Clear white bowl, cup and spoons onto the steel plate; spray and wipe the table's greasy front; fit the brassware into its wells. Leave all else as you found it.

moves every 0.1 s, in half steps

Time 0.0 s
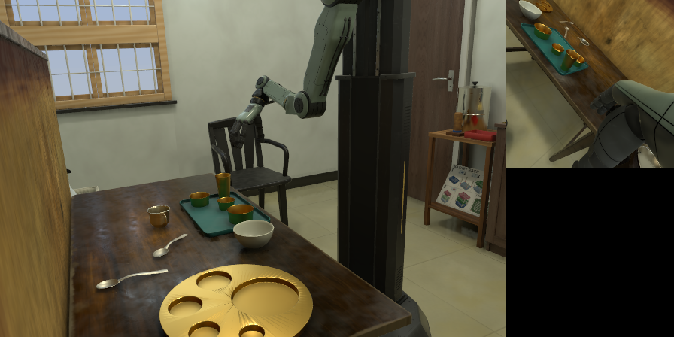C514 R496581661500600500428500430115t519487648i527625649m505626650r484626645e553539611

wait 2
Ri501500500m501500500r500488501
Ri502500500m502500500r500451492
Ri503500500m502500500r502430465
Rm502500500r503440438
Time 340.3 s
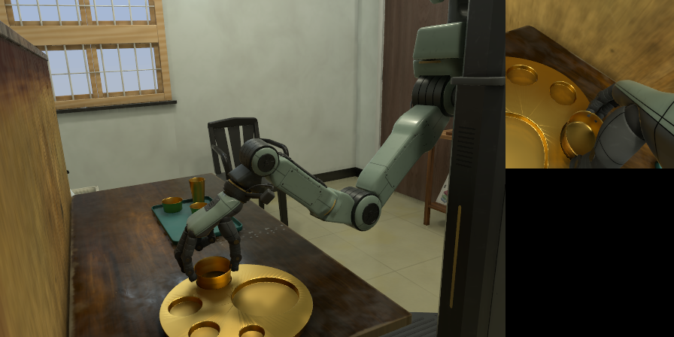C514 R476608440500600500403500475072t520509649i531600650m508599650r487551568e567596489

R498510500
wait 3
Rt500508500i500495500m500499500
Rt500503500i500498500
Rt500499500i500501500m500501500
hold
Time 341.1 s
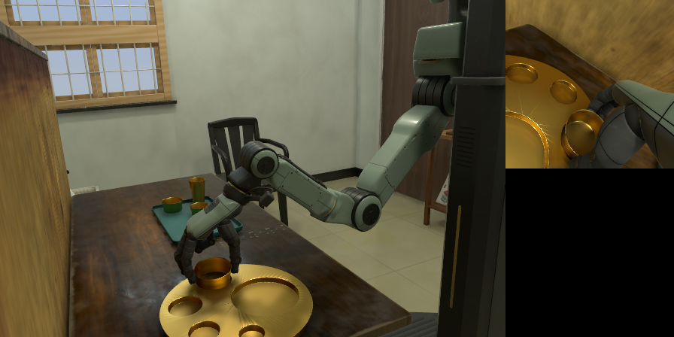C514 R476609440500600500403500475074t520508649i531601650m508600650r487551568e567596489

Rt500499500i500501500m500501500
Rt500499500i500501500m500502500
Rt500497500i500503500m500503500
Rt500493500i500507500m500509500r500499503
R502500500t500491500i500510500m500512500r500498507
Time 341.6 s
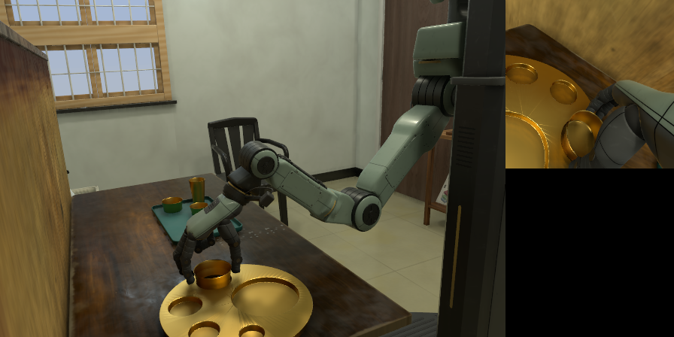C514 R476609440500600500403500475084t520503649i531606650m508606650r487551569e567596489

Ri500509500r500497508
Rt500498500r500498508
hold
R500498500r500500503
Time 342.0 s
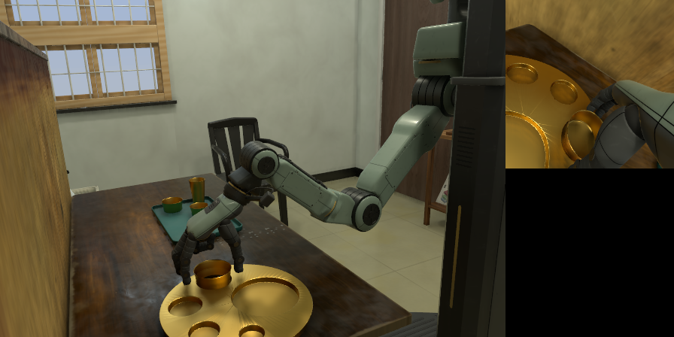C514 R476609440500600500403500475095t520499649i531613650m508613650r487548578e567596489

R500490500
R500478500
R500464500r500500501
R500452500
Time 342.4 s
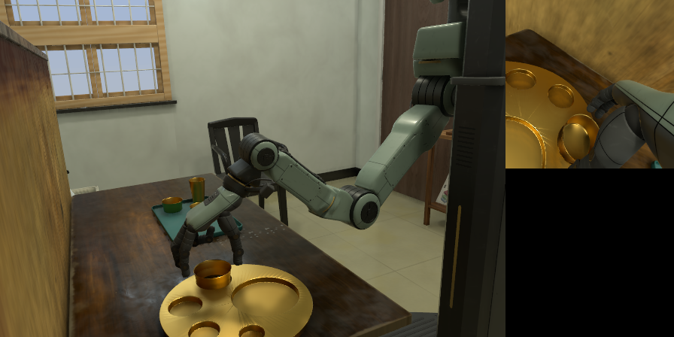C514 R476603440500600500403500475095t520499649i531613650m508613650r487548580e566594488

R500446500
R500450502
R500460500
R500474500
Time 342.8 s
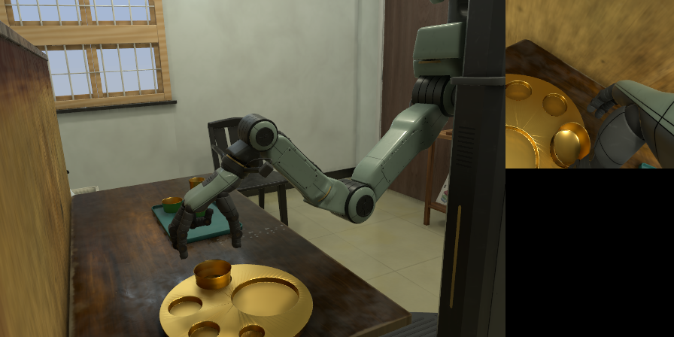C514 R476593440500600500403500475095t520499649i531613650m508613650r487548580e562589486

R500488500
hold
hold
R499500514t500503500i499497500m500496500
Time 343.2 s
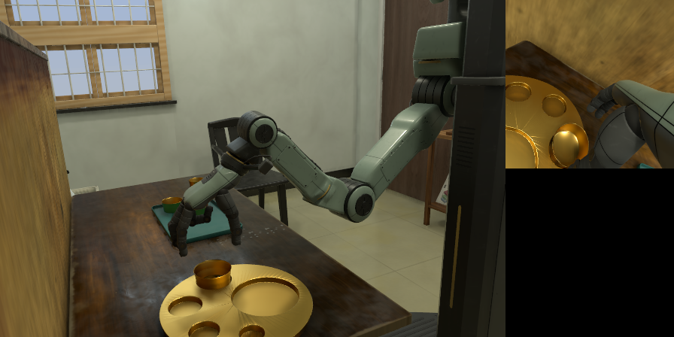C514 R476592440500600500403500475095t520499649i531613650m508613650r487548580e562589486

R495498532t500504500i499496500m500495500
R489498553500502500500t500504500i500496500m500495500
R486500571t500504500i500496500m500495500
R482500585500502500500t500504500i500496500m500497500
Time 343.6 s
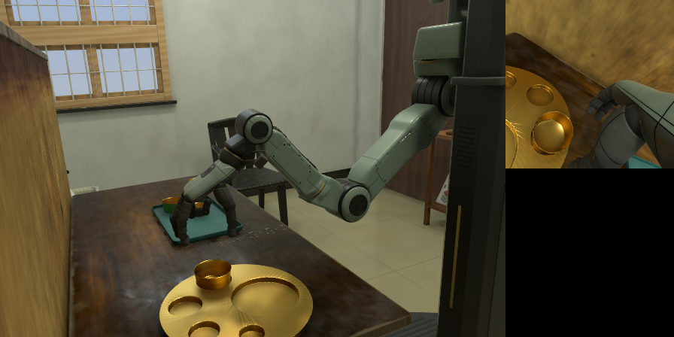C514 R473592453500600500403500475084t520504649i531608650m508606650r487548580e560591492

R481500595t500502500i500499500m500499500
R481500601500502500500t500511500i500495500m500495499r500501498
R479498601t500501500i500498500m500499500r500501500
R479498601502502498500t500506500i500496500m500496500r500500499
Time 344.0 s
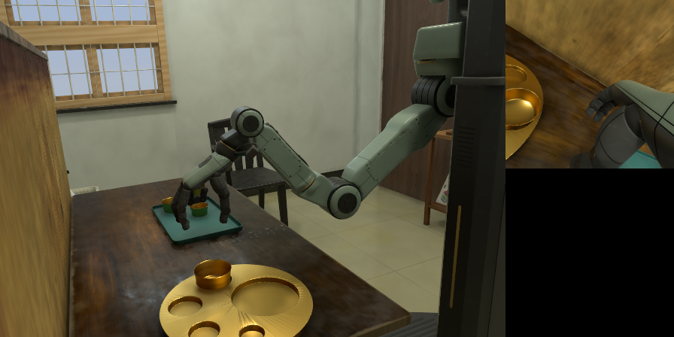C514 R469592475500600500403500477074t520510649i531604650m508603649r487549579e558593503

R481500601502504498500t499496500i500501500m500502501r500499501
R481500599500504500500m500502500
R481500599r500500501
R479498601500502500500
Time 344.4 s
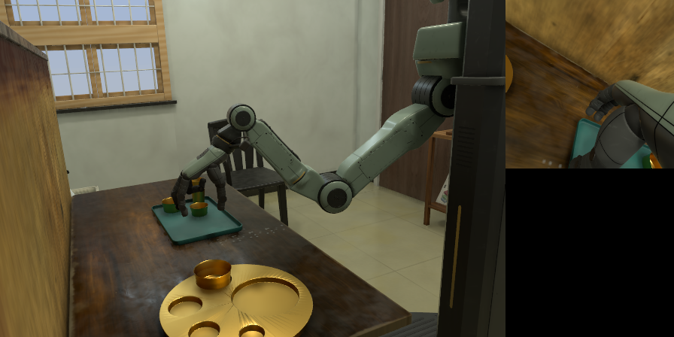C514 R464592497500600500402500479078t519507649i531605650m508605650r487548580e555593516

R479498601
R481500599500502500500
R481498599502504500500
R479498601
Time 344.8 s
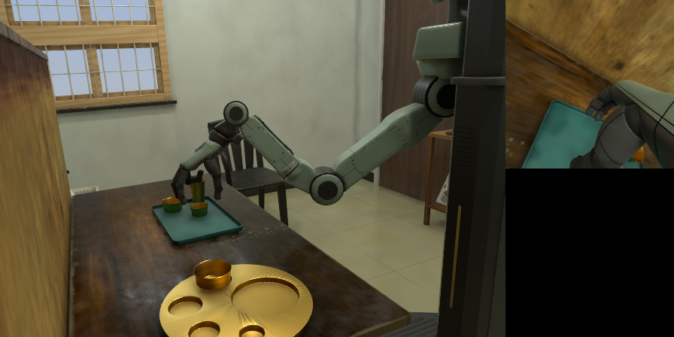C514 R460592520500600500402500481079t519507649i531605650m508605650r487548580e553592528

R481500601500502500500
R481500601
R481498597500502502500
R482498587500504502500
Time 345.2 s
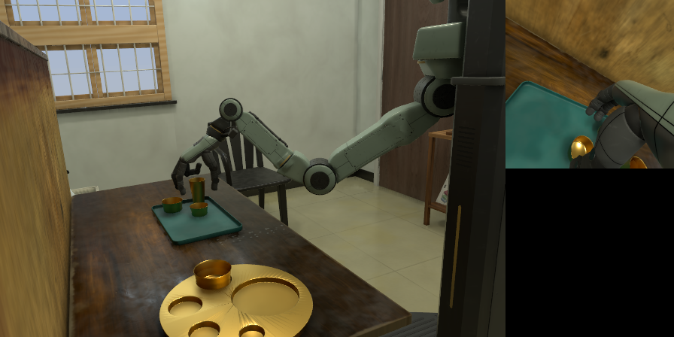C514 R456592539500600500402500481079t519507649i531605650m508605650r487548580e551588540

R485500575
R489498555
R495500536
R496500518
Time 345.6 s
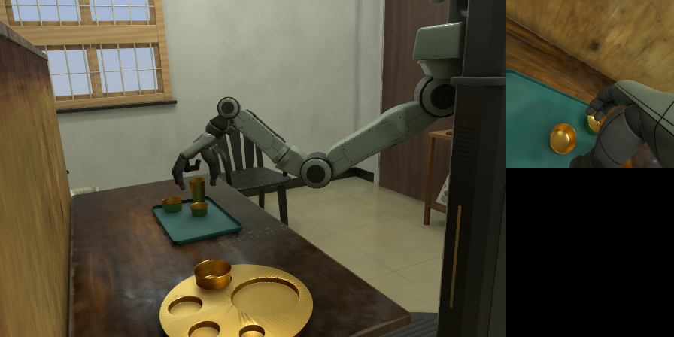C514 R453592553500600499402500483079t519507649i531605650m508605650r487548580e550584547

hold
hold
hold
R501510492
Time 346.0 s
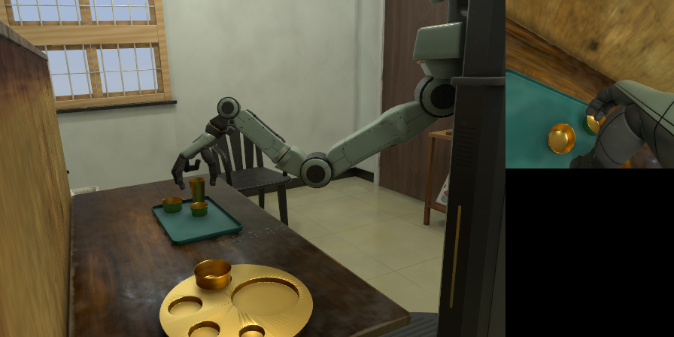C514 R453592553500600500401500483079t519507649i531605650m508605650r487548580e550584547

R501524484
R500540478
R500550474
R500550480
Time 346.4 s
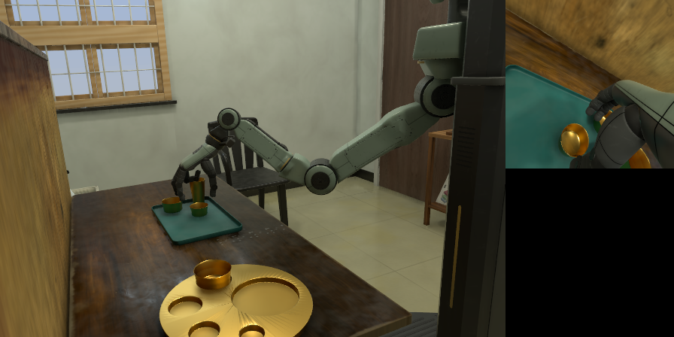C514 R453601548500600500401500483079t519507649i531605650m508605650r487548580e553589544

R501546490
R500538496
R500530498
R500516500
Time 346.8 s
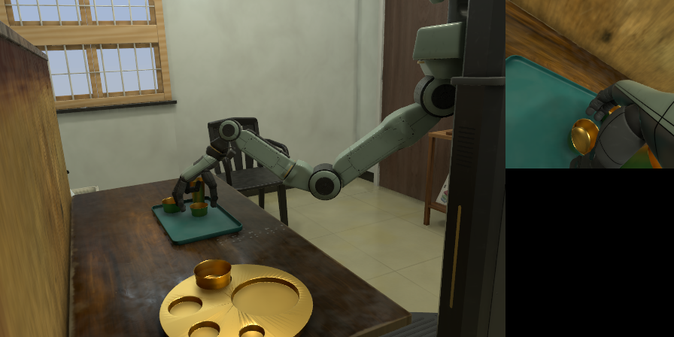C514 R453609547500600500402500483079t519507649i531605650m508605650r487548580e555593543

hold
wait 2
Rt500502500i500497500m500497500
Rt500506500i500494500m500493500
Rt500509500i500491500m500490500
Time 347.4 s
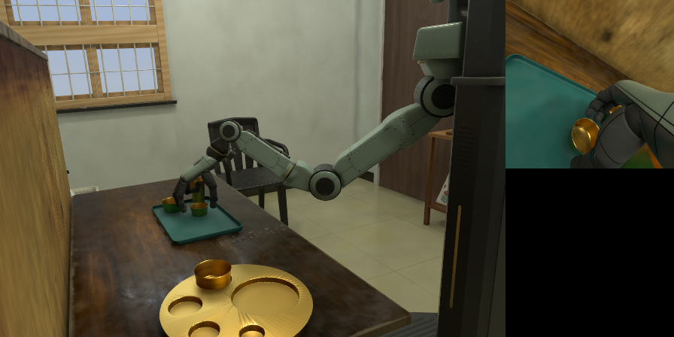C514 R453609547500600500401500483071t519511649i531601650m508601650r487548580e556593543

Rt500510500i500490500m500489500
Rt500510500i500489500m500489500
Rt500510500i500489500m500489500
Rt500499500i500493500m500493500
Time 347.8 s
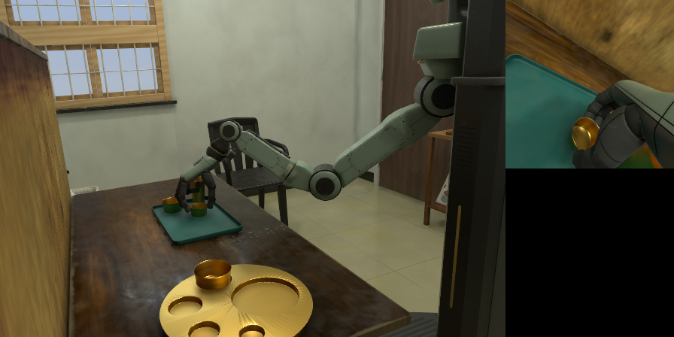C514 R453609547500600500401500483052t519518649i531590651m508589650r487548580e556593543

Rt501502499i500500499m500500499r500500499
Rt501508499i500500499m500500499r500500497
Rt501513498i499499499m500500499r500500496
Rt500510499i499496500m500497499
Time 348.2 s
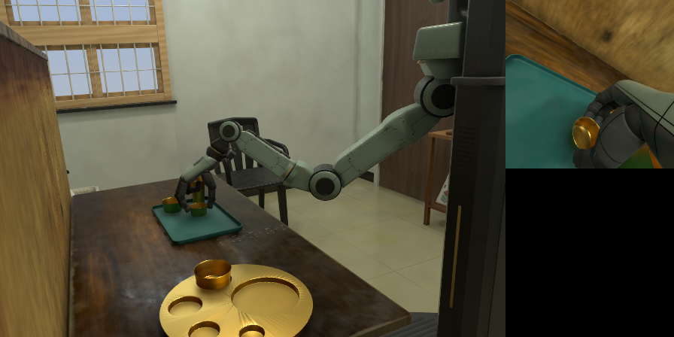C514 R453609547500600500401500483052t520520648i531591650m508591650r487548577e556593543

Rt500510499i499493499m500494499r500500496
R500492500i500492499m500493499
R500478500r500500497
R500464498m500495499r500501497
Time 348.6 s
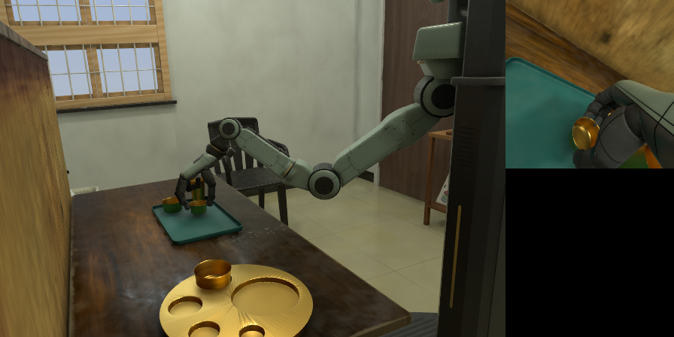C514 R453607547500600500401500483051t519519649i531590650m508589650r487549573e555593543

R500454496
R496460480500498500500i499494500r500501497
R492476453500494498500
R487490426500492500500t501511499r500501497
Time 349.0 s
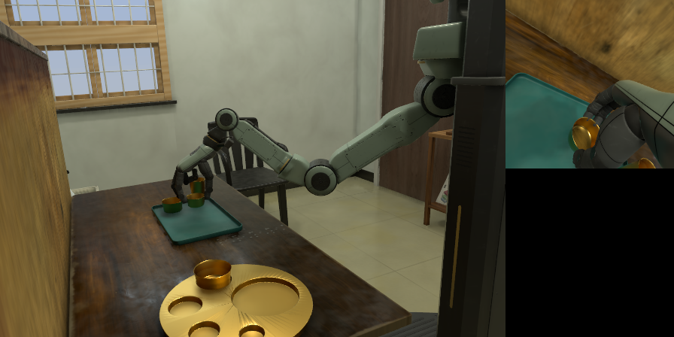C514 R451599539500600500402500480051t519519649i531590650m508589650r487550570e552589541

R484496408500490500500
R485498400500488500500
R485498396500488500500i499494499r500501499
R489498397500488500500
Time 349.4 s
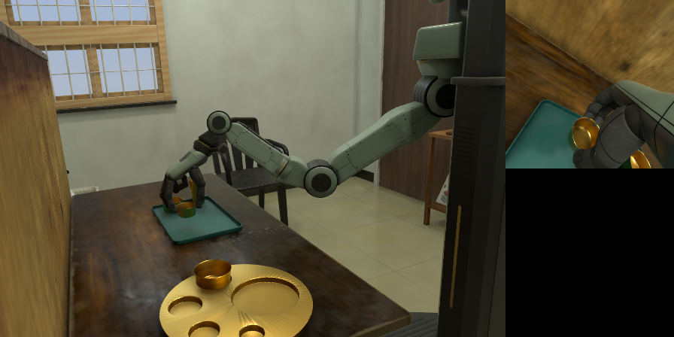C514 R448599517501600500404501471051t519519649i531590650m508589650r487551568e549586530

R493498395500488502500
R495498395500488502500
R497498395500488500500
R501498396500488500500
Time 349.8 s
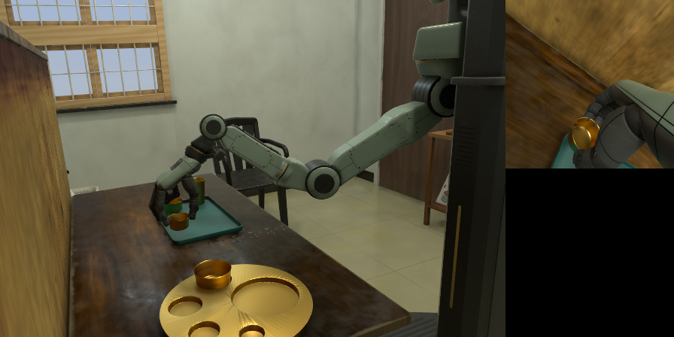C514 R447599493501600501407501463051t519519649i531590650m508589650r487551567e548584519

R508498394500488502500
R510498394498488502500
R512498395498488500500
R515498397500488500500
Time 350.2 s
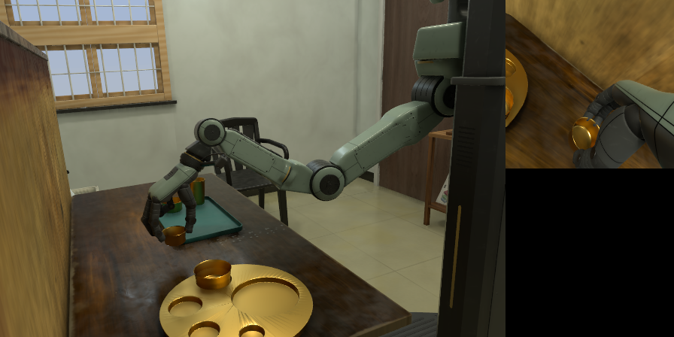C514 R449599470500600500411501454051t519519649i531590650m508589650r487551567e548581508

R519498397500488500500
R523498398498488500500
R525496398498488502500
R527498398500488502500
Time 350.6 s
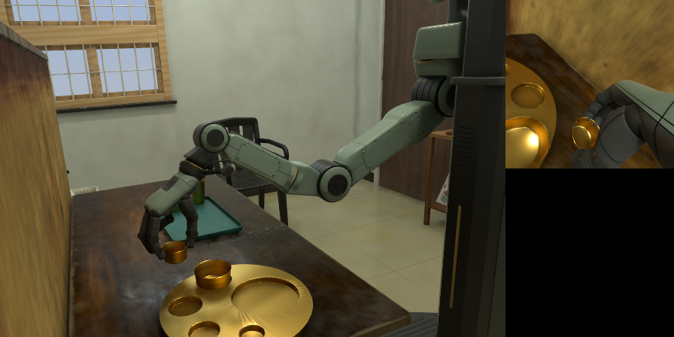C514 R455598447500600500416500446051t519519649i531590650m508589650r487551567e549578497

R531498398500488500500
R535498401498488500500
R537496403498488502500
R541498403500488500500
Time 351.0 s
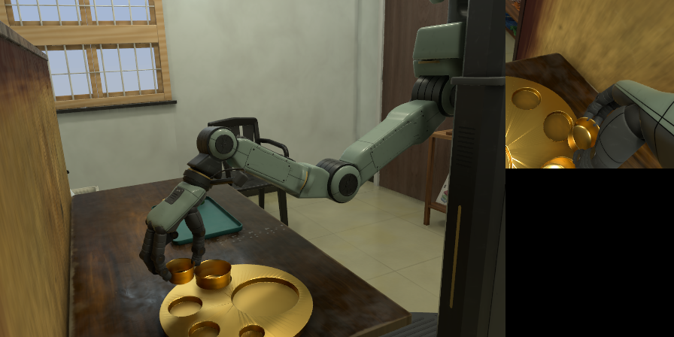C514 R462598425500600500421500438051t519519649i531590650m508589650r487551567e552575486

R543498403500488500500
R545498406498488500500
R546498410498490500500
R541504421500492500500
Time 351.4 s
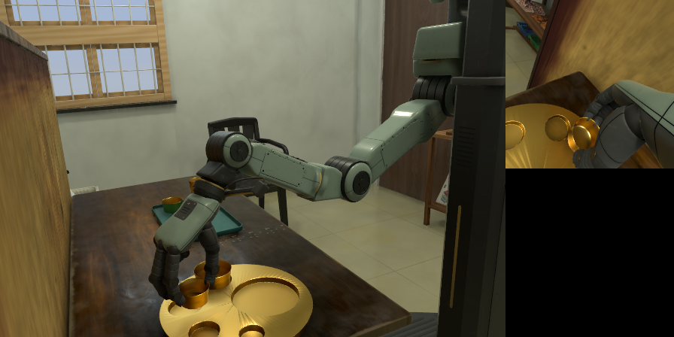C514 R472598404501600500427501432051t519519649i531590650m508589650r487551567e556571475

R532510437500492502500
R520518462498494502500
R509526485
R502524498
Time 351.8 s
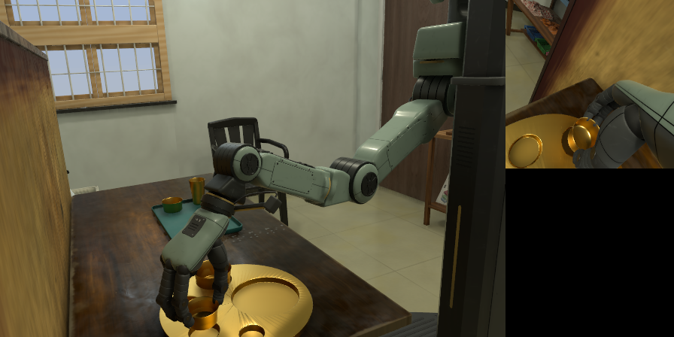C514 R476603397500600500429500430051t519519649i531590650m508589650r487551567e559571471

hold
R500502500
hold
hold
R500504500
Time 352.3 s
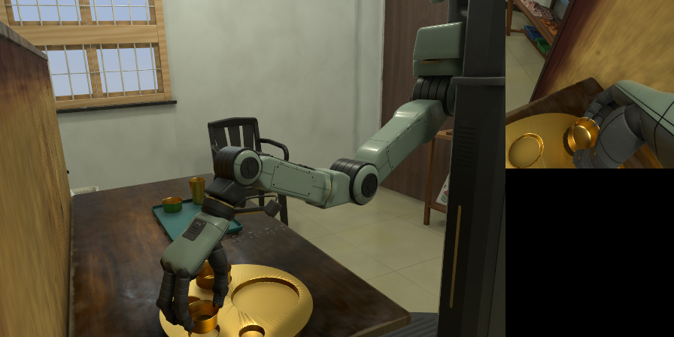C514 R476604397500600500429500430051t519519649i531590650m508589650r487551567e560572471

R500508500
R502512500
R502510500
R504506498
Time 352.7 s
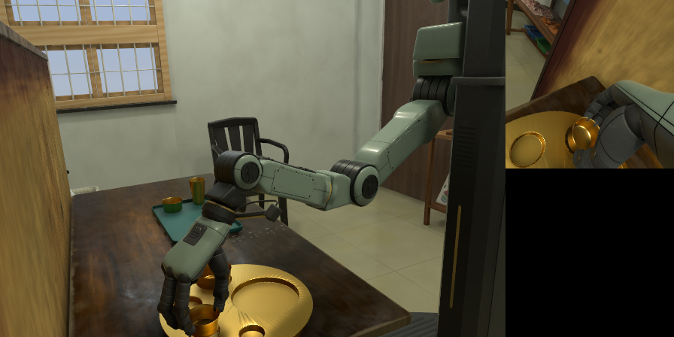C514 R476606397500600500429500430051t519519649i531590650m508589650r487551567e560573471

R504502496
R502502496
R498500496
R496500500
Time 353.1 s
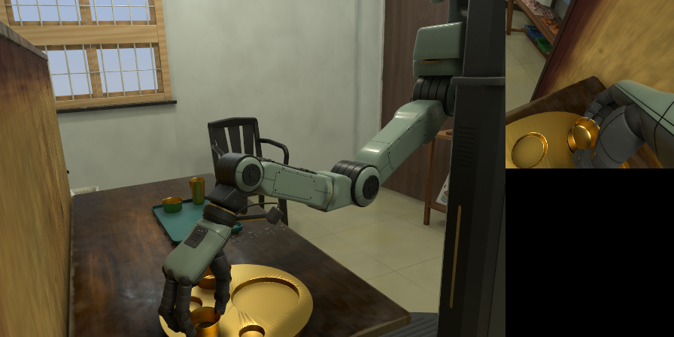C514 R476607396500600500429500430051t519519649i531590650m508589650r487551567e560573471

R494500503
R495502508
R497500508
R499500506
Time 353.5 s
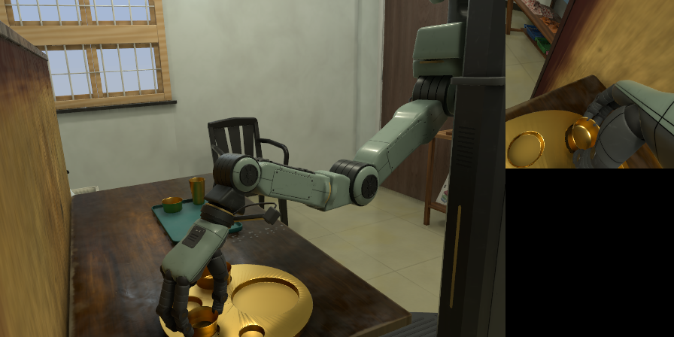C514 R475607397500600500429500430051t520519649i531590650m508589650r487551567e560573472

R502500504
R506502501
R506504499
R502506496
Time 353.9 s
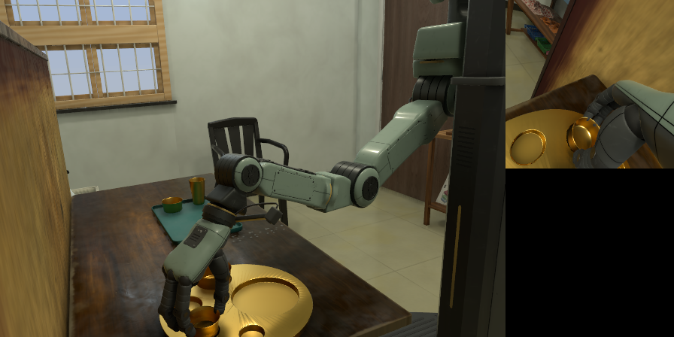C514 R476607397500600500429500430051t520519649i531590650m508589650r487551567e560574472

R498506496
R498508498
R500508500
hold
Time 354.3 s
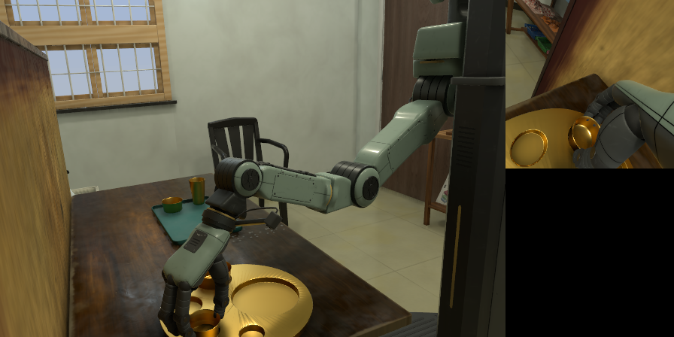C514 R476609396500600500429500430050t520520649i531590650m508588650r487551567e560574472

R500500500
hold
hold
Rt500507499i500496499m500497499
Rt500502500i500498500m500499500
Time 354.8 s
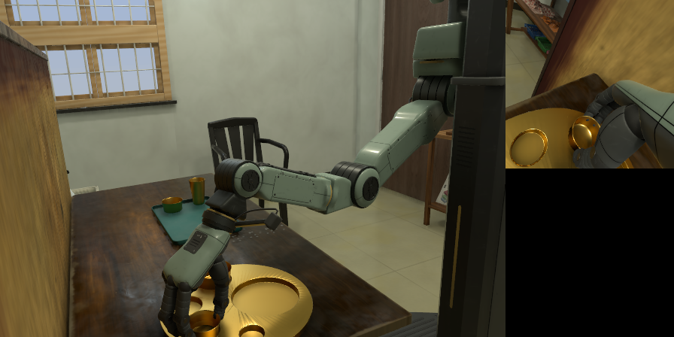C514 R476610396500600500429500430050t520520649i531590650m508588650r487551567e560574472

Rt500499500i500501500m500501500
hold
Rt500499500i500501500m500501500
Ri500501500m500501500
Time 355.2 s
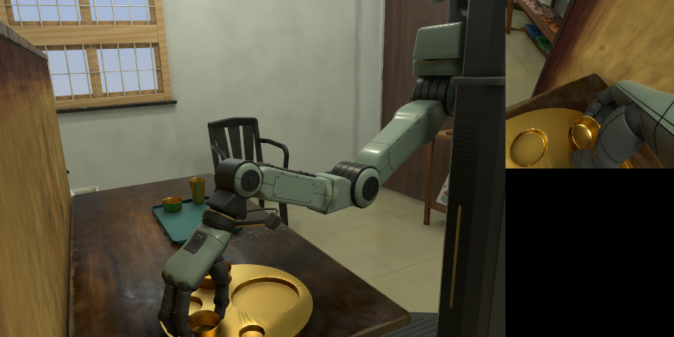C514 R476609396500600500429500430053t520518649i531591650m508590650r487551567e560574472

Rt500497500i500503500m500503500
Rt500493500i500507500m500508500r500499503
Rt500490500i500510500m500510500r500497507
Rt500494500m500509500r500498509
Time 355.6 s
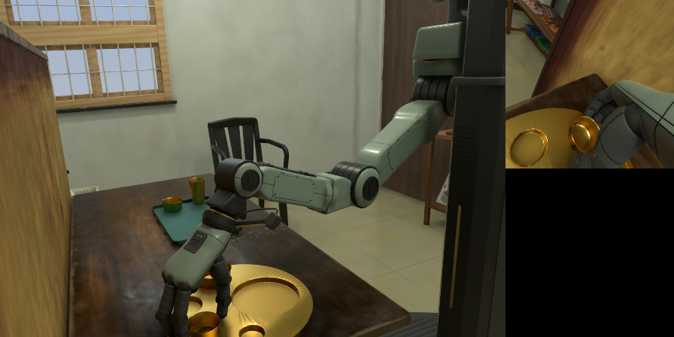C514 R476609396500600500429500430070t520510649i531600650m508599650r487549572e560574472

Rr500498507
Rr500500505
R500498500r500500503
R500490500t500501500r500500502
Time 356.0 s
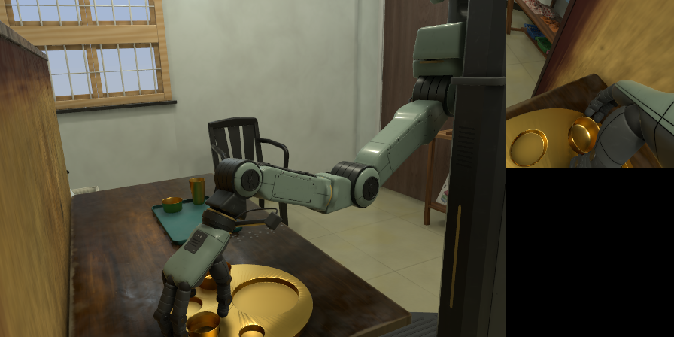C514 R476609396500600500429500430073t520509649i531602650m508602650r487549579e560574472

R502478500
R502462500
R500452500
R500448500
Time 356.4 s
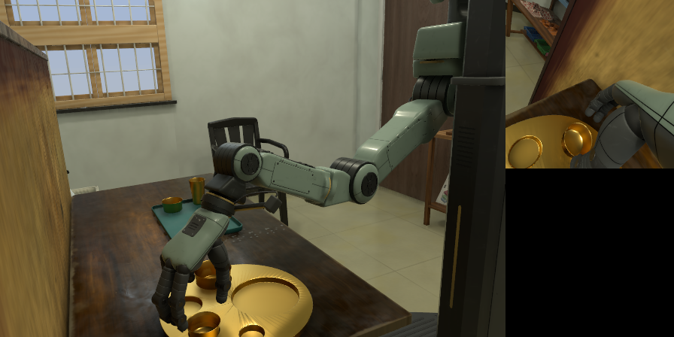C514 R476600396500600500429500430073t520510649i531602650m508602650r487548579e559571471

R500452502
R500462500
R500474500
hold
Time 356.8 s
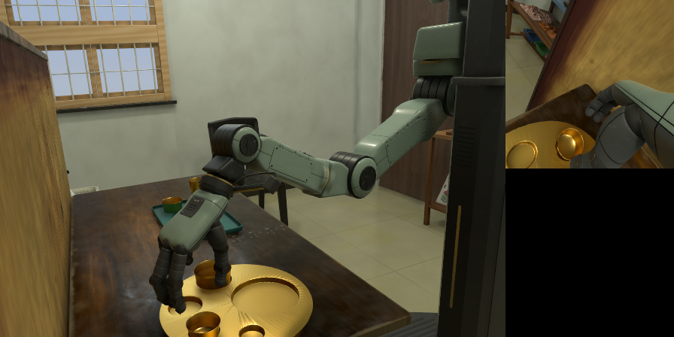C514 R476593396500600500429500430073t520510649i531602650m508602650r487548579e558567470

R500496500
hold
hold
R499500514t500498500i500502500m500502500
R495498532
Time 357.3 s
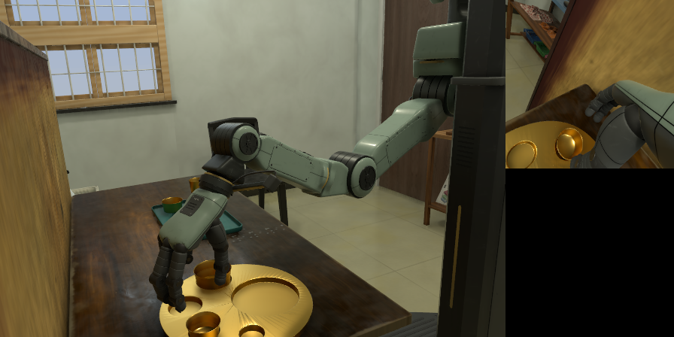C514 R476593397500600500429500430073t520510649i531602650m508602650r487548579e558567470

R491496553
R489494573
R486496587500502498500
R483494597
